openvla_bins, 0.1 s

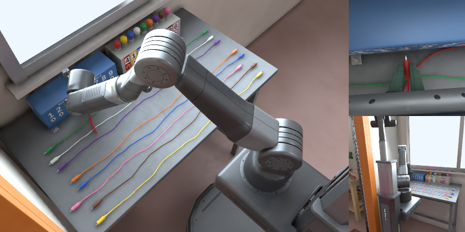R -336 -30 1207, -24 31 92, 70 -60 38, 11. Base. Camera 1847, 0 -54 -84

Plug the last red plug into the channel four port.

126 126 129 128 128 128 0 128 128 128
